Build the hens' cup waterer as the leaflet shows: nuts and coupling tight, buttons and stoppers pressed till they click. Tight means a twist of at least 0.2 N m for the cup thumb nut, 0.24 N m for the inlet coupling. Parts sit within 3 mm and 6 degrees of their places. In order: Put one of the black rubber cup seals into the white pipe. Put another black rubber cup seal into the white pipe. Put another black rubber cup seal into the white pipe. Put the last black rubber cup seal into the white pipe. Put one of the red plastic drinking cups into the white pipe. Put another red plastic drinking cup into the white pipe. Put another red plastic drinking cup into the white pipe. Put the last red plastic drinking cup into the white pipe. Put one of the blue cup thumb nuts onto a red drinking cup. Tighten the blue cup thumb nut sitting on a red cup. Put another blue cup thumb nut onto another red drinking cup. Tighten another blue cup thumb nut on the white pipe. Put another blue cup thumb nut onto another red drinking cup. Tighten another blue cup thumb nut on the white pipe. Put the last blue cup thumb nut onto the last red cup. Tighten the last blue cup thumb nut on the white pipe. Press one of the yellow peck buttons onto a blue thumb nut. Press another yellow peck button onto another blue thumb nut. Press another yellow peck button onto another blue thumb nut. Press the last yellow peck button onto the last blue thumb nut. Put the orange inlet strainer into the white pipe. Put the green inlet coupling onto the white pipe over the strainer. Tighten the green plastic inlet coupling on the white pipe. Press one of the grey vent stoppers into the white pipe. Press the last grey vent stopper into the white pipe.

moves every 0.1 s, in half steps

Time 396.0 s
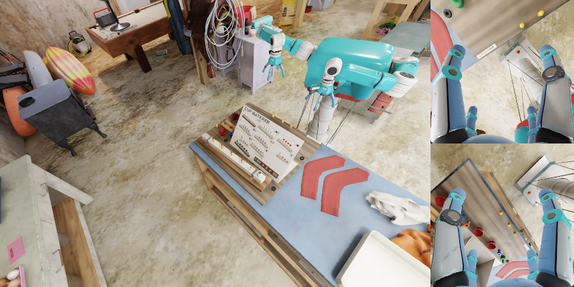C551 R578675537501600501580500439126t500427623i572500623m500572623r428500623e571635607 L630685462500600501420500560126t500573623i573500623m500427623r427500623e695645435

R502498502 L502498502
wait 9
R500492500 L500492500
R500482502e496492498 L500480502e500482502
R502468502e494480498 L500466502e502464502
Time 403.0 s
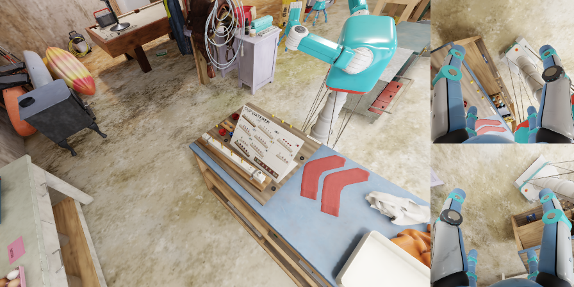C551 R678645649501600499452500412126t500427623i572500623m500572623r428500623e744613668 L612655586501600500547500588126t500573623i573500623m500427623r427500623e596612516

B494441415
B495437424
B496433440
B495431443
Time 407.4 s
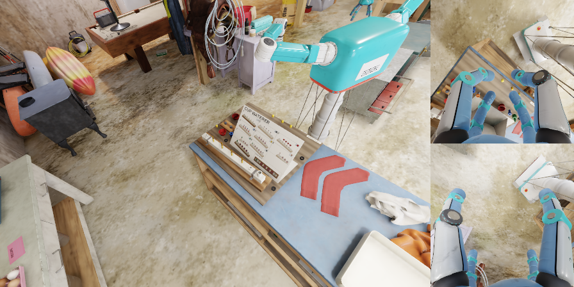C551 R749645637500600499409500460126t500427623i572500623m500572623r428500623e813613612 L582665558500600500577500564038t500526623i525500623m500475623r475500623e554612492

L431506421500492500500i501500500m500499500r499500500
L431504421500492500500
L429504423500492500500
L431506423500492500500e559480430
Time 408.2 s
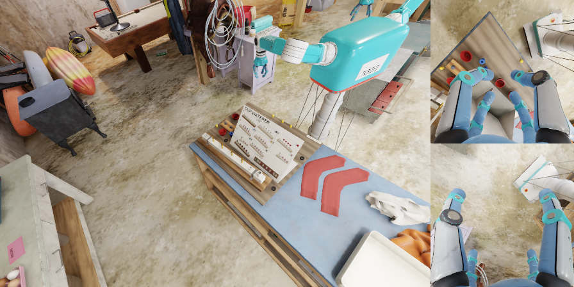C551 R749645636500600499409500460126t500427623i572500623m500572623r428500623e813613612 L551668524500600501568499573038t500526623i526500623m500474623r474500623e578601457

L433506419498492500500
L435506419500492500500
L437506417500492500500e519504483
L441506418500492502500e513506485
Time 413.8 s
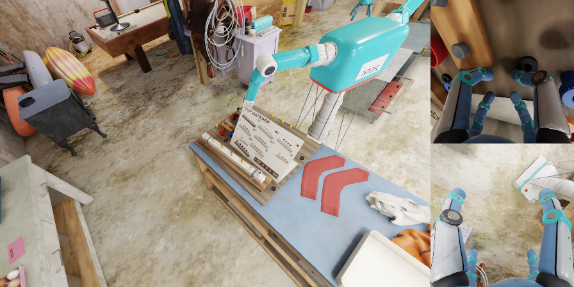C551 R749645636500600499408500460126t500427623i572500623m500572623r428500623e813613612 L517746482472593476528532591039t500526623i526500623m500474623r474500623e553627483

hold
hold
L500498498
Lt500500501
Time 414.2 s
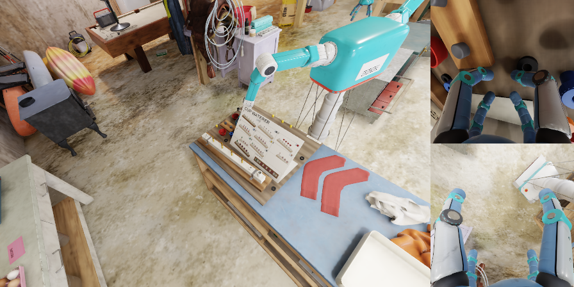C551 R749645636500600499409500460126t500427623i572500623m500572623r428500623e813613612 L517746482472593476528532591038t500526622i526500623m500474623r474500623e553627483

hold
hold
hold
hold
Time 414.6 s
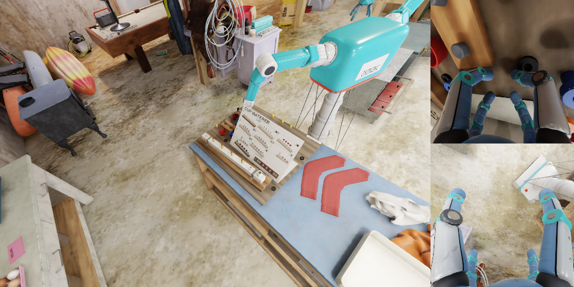C551 R749645636500600499409500460126t500427623i572500623m500572623r428500623e813613612 L517746482472593476528532591038t500526623i526500623m500474623r474500623e553627483

L500480498502494502500
L500460498506484502500
L502442500518462501500
L502436504528438501500
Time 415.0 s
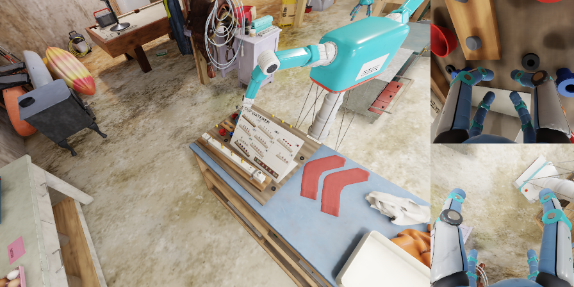C551 R749645636500600499408500460126t500427623i572500623m500572623r428500623e813613612 L517738482475594478513526596038t500526623i526500623m500474623r474500623e555621479

L502440508532422501500
L503452514532414499500
L505470518530410495500
L505488522526410491500
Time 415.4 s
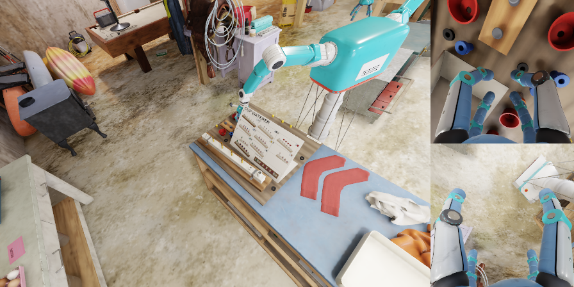C551 R749645636500600499409500460126t500427623i572500623m500572623r428500623e813613612 L518728485486598488452504588038t500526623i526500623m500474623r474500623e560614474

L505506530524410489500
L507520534522414489500
L507524526514430489500
L505520514508450492500
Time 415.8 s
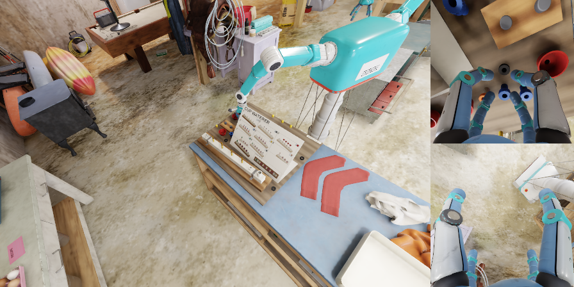C551 R749645636500600499409500460126t500427623i572500623m500572623r428500623e813613612 L520732492498600498410499543038t500526623i526500623m500474623r474500623e557618477

L502512506506474496500
hold
L502498500500500500500
hold
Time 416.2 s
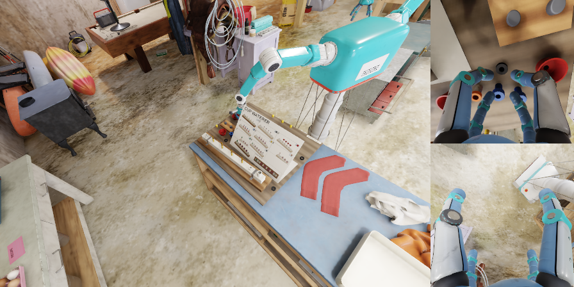C551 R749645636500600499408500460126t500427623i572500623m500572623r428500623e813613612 L520734492500600500405500532038t500526623i526500623m500474623r474500623e556619478

L500496500
L500498500
L500510498
L500524498
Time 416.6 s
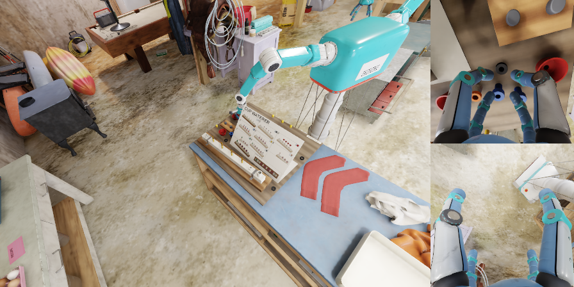C551 R749645636500600499408500460126t500427623i572500623m500572623r428500623e813613612 L520735492500600500405500532038t500526623i526500623m500474623r474500623e556620478

L500532498
L500534498
L500536500
L500536500e489526522
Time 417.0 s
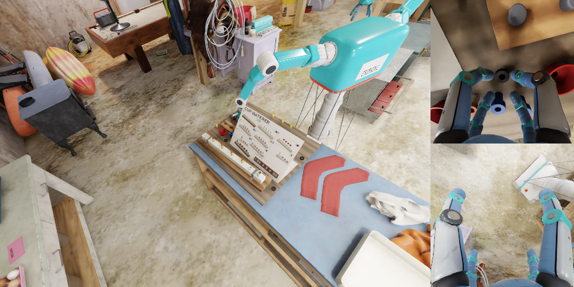C551 R749645636500600499408500460126t500427623i572500623m500572623r428500623e813613612 L520743492500600500405500532038t500526623i526500623m500474623r474500623e553625482

L500530500
L498524500
L502514498
hold
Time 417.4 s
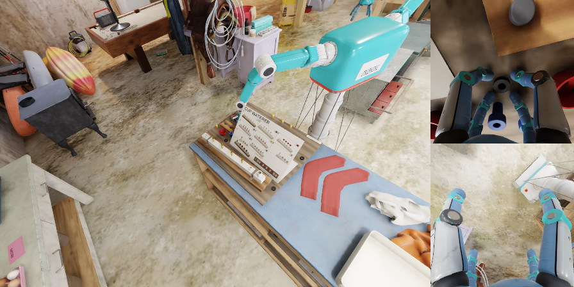C551 R749645637500600499408500460126t500427623i572500623m500572623r428500623e813613612 L520748492500600500405500532038t500526623i526500623m500474623r474500623e552630485

hold
hold
Lt500494500i495500500m500505500r505500500
hold
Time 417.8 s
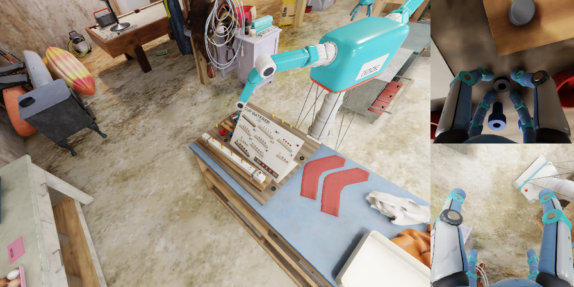C551 R749645636500600499408500460126t500427623i572500623m500572623r428500623e813613612 L520748492500600500405500532037t500525624i526500623m500474623r475500623e552630485

Lt500494500r505500500
Lt500494500i494500500m500506500r506500500
Lt500494500i494500500m500506500r506500500
Lt500494500r506500500
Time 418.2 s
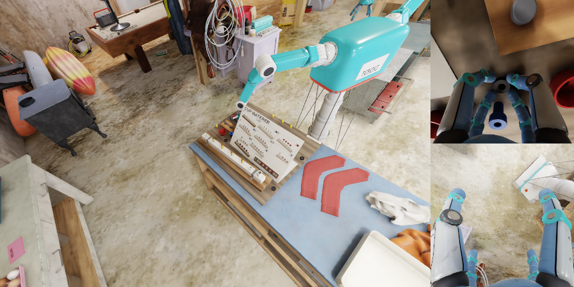C551 R749645636500600499408500460126t500427623i572500623m500572623r428500623e813613612 L520748492500600499405500532026t500517624i521500624m500478624r481500624e552630485

Lt500494500i494500500m500507500r506500500
Li499500499m500507499r502500499
Lt500497498i496500498m500505498r504500498
Lt500494496i491500495m500510495r509500495
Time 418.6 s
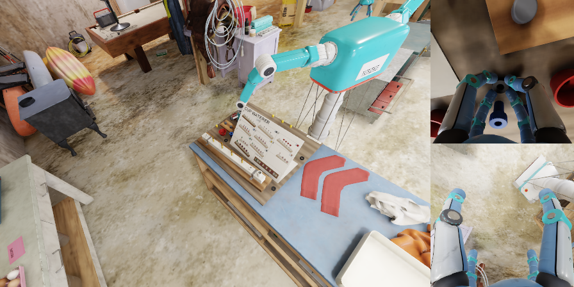C551 R749645636500600499408500460126t500427623i572500623m500572623r428500623e813613612 L521748492500600499405500532022t500514624i519500624m500479625r483500624e552630485

L496488502i491500496r509500496
L496462500i492500497m500509496
L500430498500504500500
L504406498500510500500
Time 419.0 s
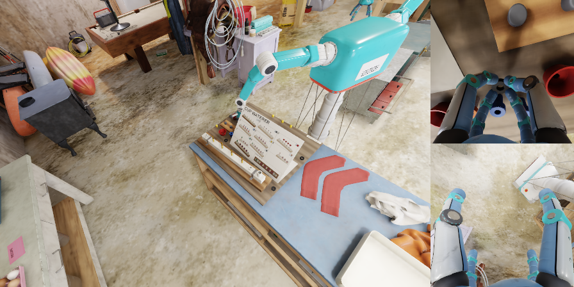C551 R749645637500600499408500460126t500427623i572500623m500572623r428500623e813613612 L520743492500600500406500533020t500513623i517500623m500480623r484500623e554623481

L502392498500514500500
L500390498500516500500
L500390498500516500500
R500498500 L498390496500516500500
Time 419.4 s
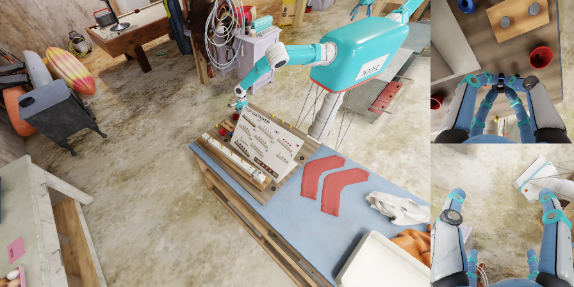C551 R749645636500600499408500460126t500427623i572500623m500572623r428500623e813613612 L520717492499600499410500544019t500513623i517500623m500481623r485500623e564610470

L490390492500516500500e546468456
L482394489500516500500
L471398483502516498500
L461402480502516498500
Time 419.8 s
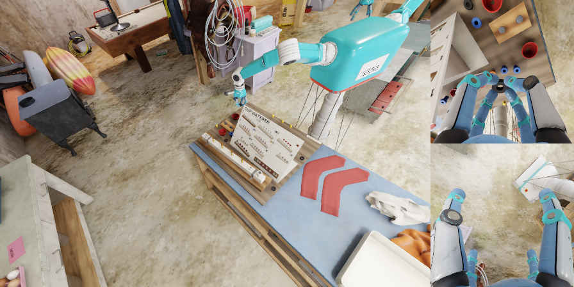C551 R749645636500600499408500460126t500427623i572500623m500572623r428500623e813613612 L516693490499600500416500555019t500513623i517500623m500481623r485500623e572604462

L451408476500516500500
L445414472500516500500
L449426472500516500500
L461444480500512500500
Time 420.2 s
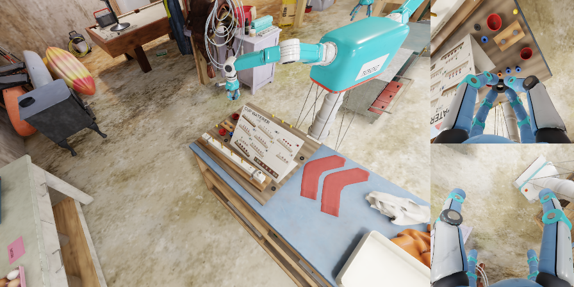C551 R749645636500600499408500460126t500427623i572500623m500572623r428500623e813613612 L505675484500600500424500564019t500513623i516500623m500481623r485500623e572604463

L475464487500506500500
L490484494
L498496498
hold
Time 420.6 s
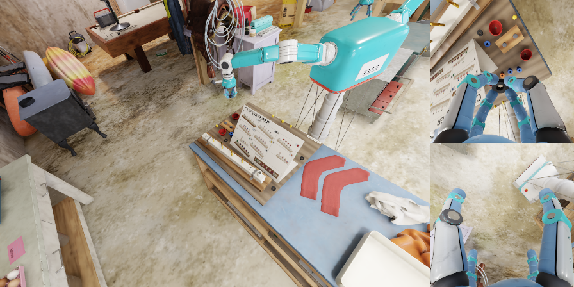C551 R749645636500600499408500460126t500427623i572500623m500572623r428500623e813613612 L501670483500600500425500567019t500513623i516500623m500481623r485500623e570604464

hold
L502498500 B496501497
B483501487
B469501476
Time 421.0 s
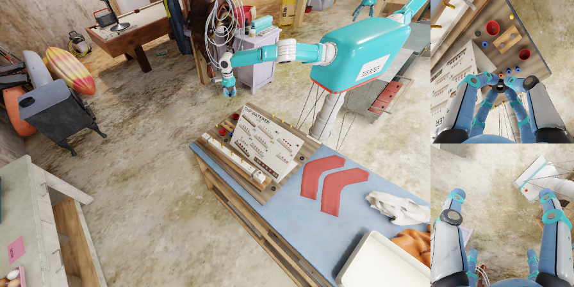C551 R753646631500600498407500463126t500427623i572500623m500572623r428500623e816613606 L501671486500600500428500569019t500513623i516500623m500481623r485500623e570604463

R507494484 L505496486 B461500473
B461499471
B470498473
R498502512 B484499484
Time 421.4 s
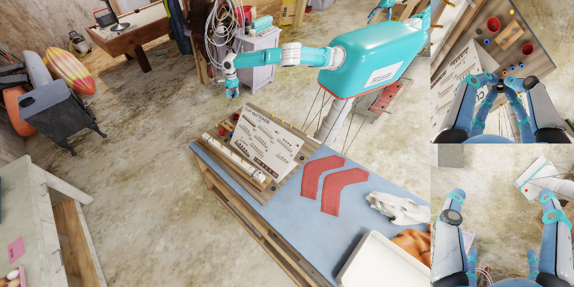C551 R767645611500600500405500469126t500427623i572500623m500572623r428500623e827613582 L505670483500600501432499574019t500513623i516500623m500481623r485500623e571604458

B491499500
R494498508 B486500516
B478499533
R505494484 L507494480 B470499548
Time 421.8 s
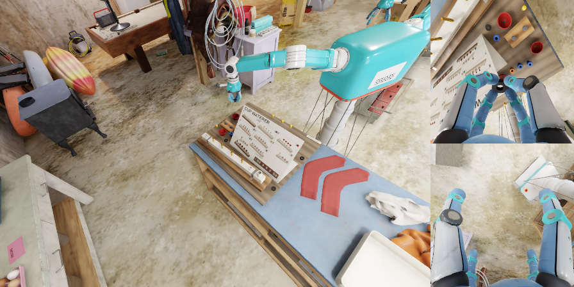C551 R764645609500600499407500464126t500427623i572500623m500572623r428500623e827613581 L510670467500600500428500570019t500513623i516500623m500481623r485500623e576604448

B462500559
R498498502 L500500498 B456500570
B452499581
B450499586
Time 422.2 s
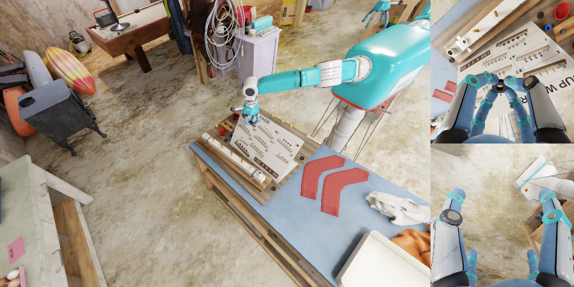C551 R754645600500600499414500449126t500427623i572500623m500572623r428500623e822613584 L529671416500600500418500557019t500513623i516500623m500481623r485500623e596604411

R504498496 L506494496 B450501587
R498498500 B452502591
B455501591
B460500583
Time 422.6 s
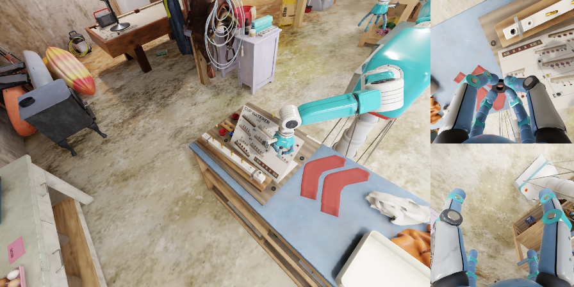C551 R744645589500600499425500433126t500427623i572500623m500572623r428500623e814614586 L557671366500600500408500540019t500513623i516500623m500481623r485500623e625604374

B468501570
R502500504 L500496506 B476502557
B485502540
L494500504 B496501526
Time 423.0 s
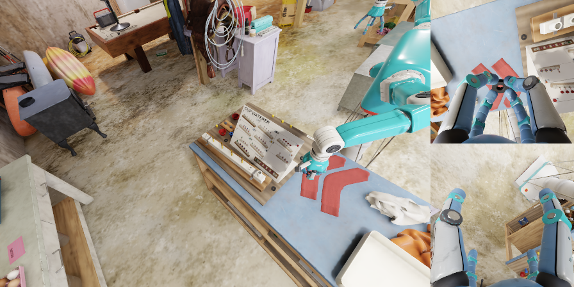C551 R736645584500600499434500425126t500427623i572500623m500572623r428500623e805613589 L576671341500600501404500529019t500513623i516500623m500481623r485500623e646604354

R502500504 L498496506 B509501526
B522501534
B531500538
B532499537
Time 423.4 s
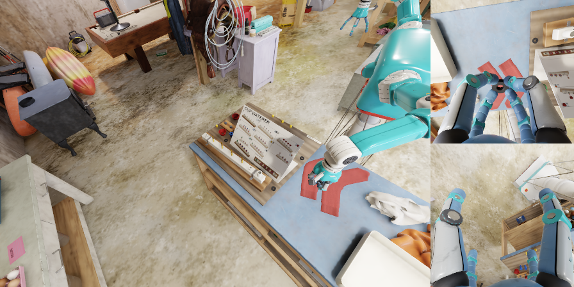C551 R713645590501600499443500418126t500427623i572500623m500572623r428500623e784613601 L582671331500600500402500518019t500513623i516500623m500481623r485500623e651604350

B526499533
B514500516
R508494496 L504498498i494500498m499507498 B508501498
B513501493
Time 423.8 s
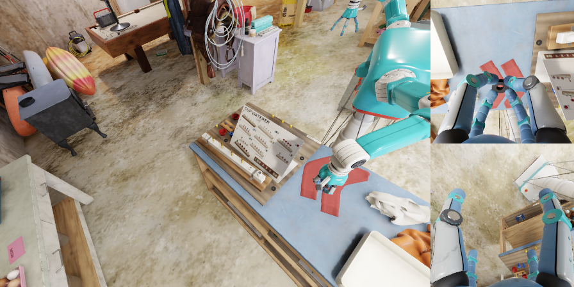C551 R703645593500600499447500415126t500427623i572500623m500572623r428500623e770613609 L585670328499600500401499513019t500513623i516500623m500481623r485500623e652604351

B523501487
B532500480
R492502506 L488500508 B541499471
B549499465
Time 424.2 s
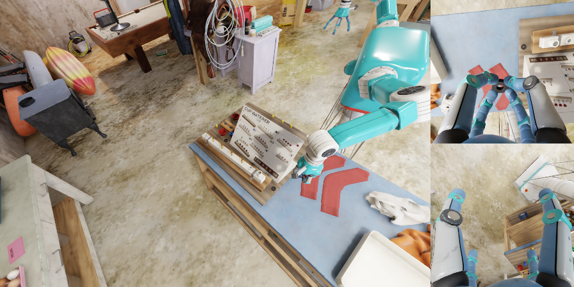C551 R693645603500600499444500417126t500427623i572500623m500572623r428500623e762613615 L565670341500600500401500516019t500513623i517500623m500481623r485500623e637604360

B556497462
B561496461
R498500506500502500500 B565496462
B567496463
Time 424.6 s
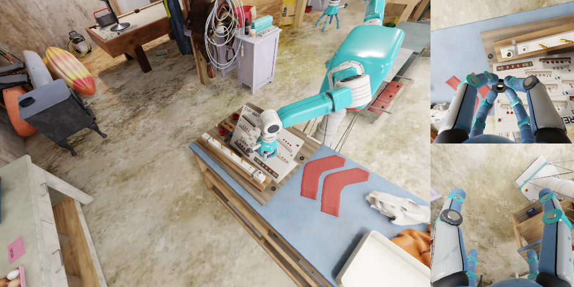C551 R683645620500600499436500424126t500427623i572500623m500572623r428500623e753613624 L531670372500600500403500526019t500513623i517500623m500481623r485500623e605604382

B567495465
B565494470
B561494476
R500498500 B555494483
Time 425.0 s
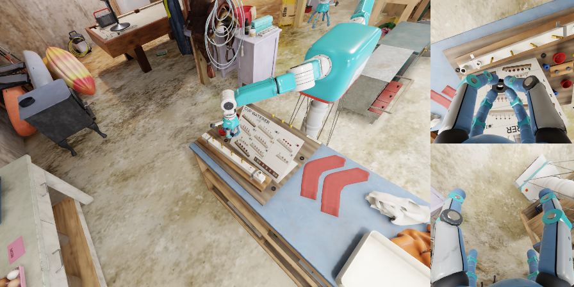C551 R675645637500600499427500431126t500427623i572500623m500572623r428500623e746613634 L496670408500600500407500537019t500513623i517500623m500481623r485500623e571604410

L506496494 B549494490
R502496496 L504498494 B541493497
B531493504
L504496496 B520493511
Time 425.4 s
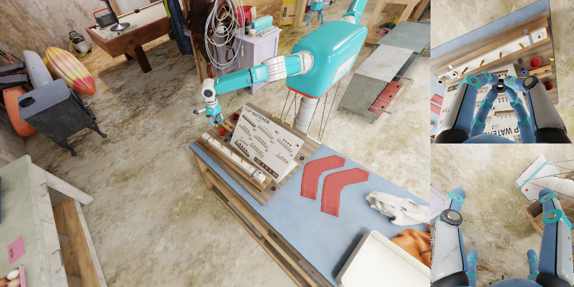C551 R671645648500600499423500436126t500427623i572500623m500572623r428500623e740613641 L478671430500600500409500542019t500513623i517500623m500481623r485500623e550604430

B510492517
hold
hold
Lt500496499m499507497
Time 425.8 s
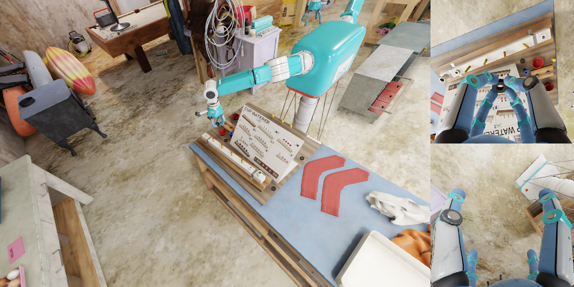C551 R667645649500600499425500434126t500427623i572500623m500572623r428500623e736613646 L481670425500600500408500540019t500513623i517500623m500481623r485500623e552604429

hold
hold
hold
hold
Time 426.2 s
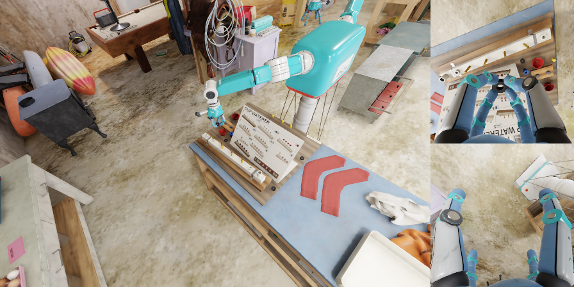C551 R667645649500600499425500433126t500427623i572500623m500572623r428500623e736613646 L481670425500600500408500539019t500513624i517500623m500481623r485500623e552604429

hold
hold
L502524504 B500500500
L504554506
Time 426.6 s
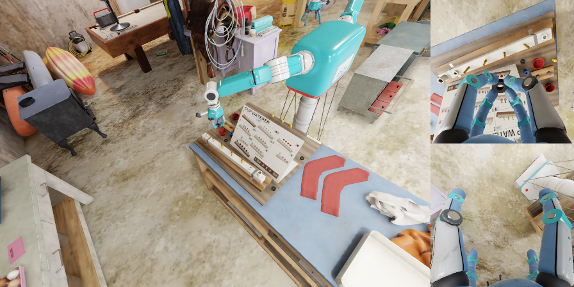C551 R667645649500600499425500433126t500427623i572500623m500572623r428500623e736613646 L481672426500600500408500539019t500513624i517500623m500481623r485500623e552604429

L506582510
L506600512
L508606512
L508600512
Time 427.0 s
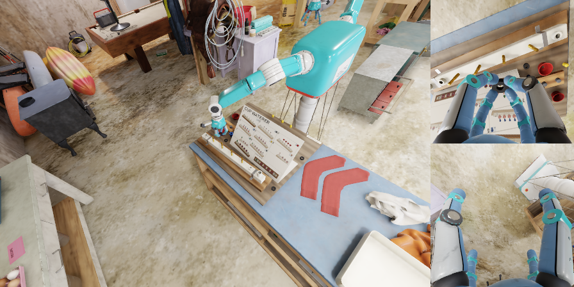C551 R667645649500600499425500433126t500427623i572500623m500572623r428500623e736613646 L483694428500600500408500540019t500513624i517500623m500481623r485500623e547607431

L506580510
L504558506
L502528502
L502506500
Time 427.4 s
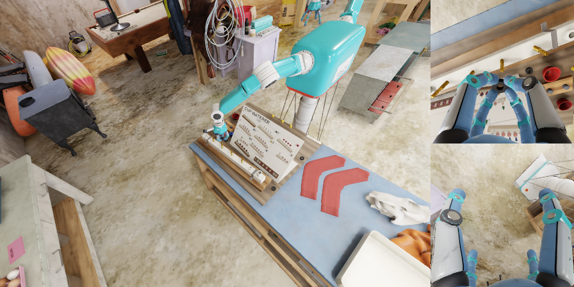C551 R667645649500600499425500433126t500427623i572500623m500572623r428500623e736613646 L483707429500600500408500540019t500513624i517500623m500481623r485500623e542611433

Lt500496497m499506497
Lm499506497
L498500500m499506498
L494512502498500496500
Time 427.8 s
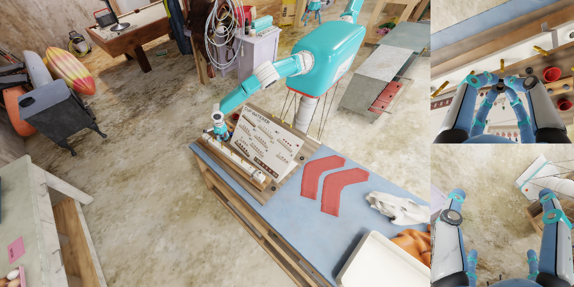C551 R667645649500600499425500433126t500427623i572500623m500572623r428500623e736613646 L483708429500600500408500540019t500513623i517500623m500481623r485500623e542611433

L490524502496500494500
L490530502494500494500m499507497
L492530500494500494500
L498526500
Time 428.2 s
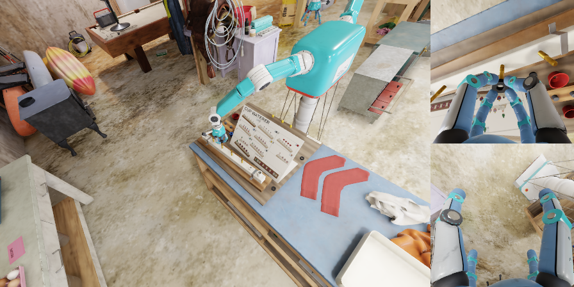C551 R667645649500600499425500433126t500427623i572500623m500572623r428500623e736613646 L482715430505600496408506540019t500513623i517500623m500481623r485500623e536616437

L500522500m499507498
L500522500i493500497m499506498
L500526500m499506498
L500528500m499507497
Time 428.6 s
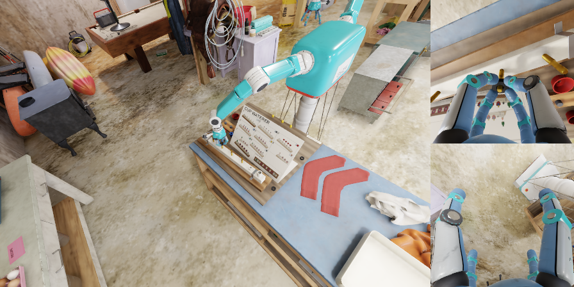C551 R667645649500600499425500433126t500427623i572500623m500572623r428500623e736613646 L482720430505600496408506539019t500513623i517500623m500480624r485500623e534619439

L500530498
L500530500
L502530500
L500528500
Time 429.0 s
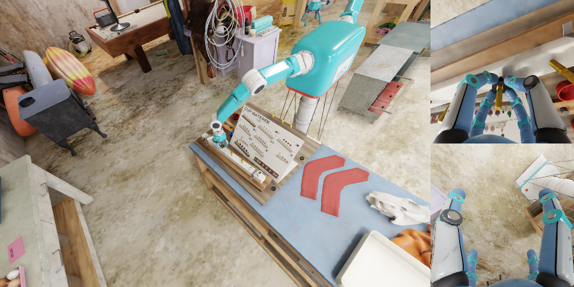C551 R667645649500600499425500433126t500427623i572500623m500572623r428500623e736613646 L482728430505600496408506540020t500513623i517500623m500480624r484500623e531623441

L502526500
L502514500
hold
hold
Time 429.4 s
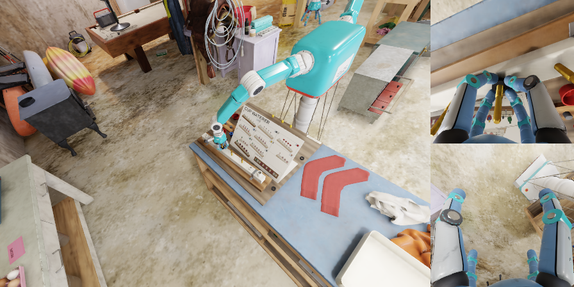C551 R667645649500600499425500433126t500427623i572500623m500572623r428500623e736613646 L482730430505600496408506540020t500513623i518500623m500480624r484500623e529626442

hold
hold
L500496500
hold
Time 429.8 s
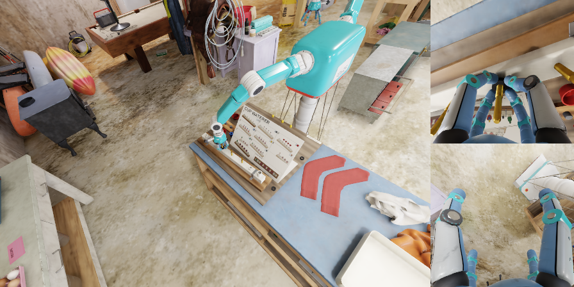C551 R667645649500600499425500433126t500427623i572500623m500572623r428500623e736613646 L482730430505600496408506540021t500513623i518500623m500480624r484500623e529626442

hold
Lt500497499i494500497m499506498r506500498
L500496500500498500500t500499500i498500499m500502499r502500499
Lt500501500i501500500m500499500r499500500
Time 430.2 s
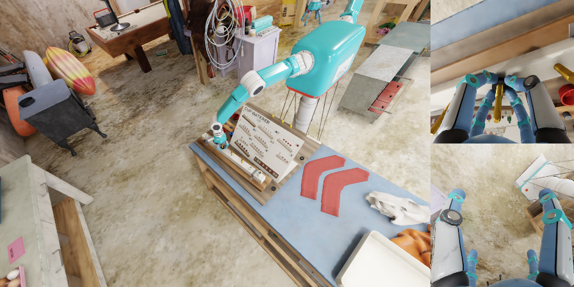C551 R667645649500600499425500433126t500427623i572500623m500572623r428500623e736613646 L482730430505600496408506539022t500514623i518500623m500479624r484500624e529625442

L500492500500500500500t500502500i502500500m500498500r498500500
L502474500t500503500i503500500m500497500r497500500
L502452500t500504500i504500500m500496500r496500500
L502428500t500509500i506500500m500495500r493500500
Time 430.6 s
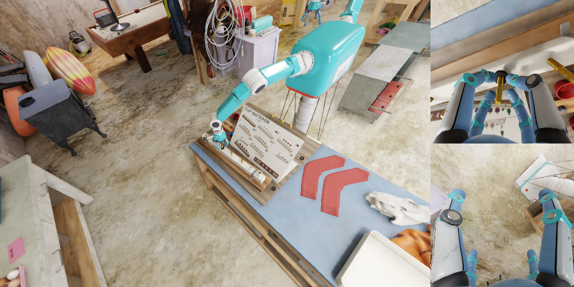C551 R667645649500600499425500433126t500427623i572500623m500572623r428500623e736613646 L482723430505600496408506539029t500518623i522500623m500476624r481500623e532622440

L502414500500502500500i504500500m500498500
L500422510500512500500m500500499
L499444526502524500500
L496476550504538500500
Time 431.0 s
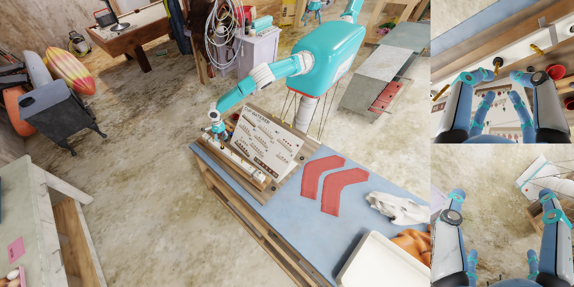C551 R667645649500600499425500433126t500427623i572500623m500572623r428500623e736613646 L481709434504600496414505550036t500525623i525500623m500475623r476500624e538614436

L493504572504548500500
L493520586504554500500
L496528590504556502500
L501540582504554502500
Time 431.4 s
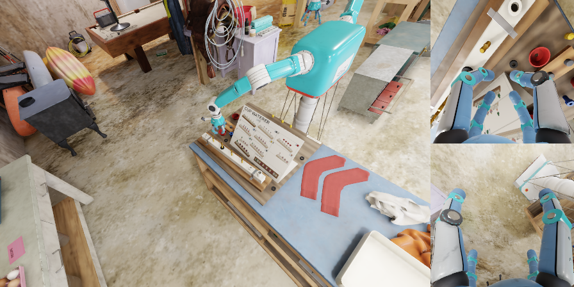C551 R667645649500600499425500433126t500427623i572500623m500572623r428500623e736613646 L480714453502600498441503581036t500525623i525500623m500475623r475500624e535616438

L509552570502554502500
L518566541502554504500
L527572515504552504500e481522517
L528560495502540502500
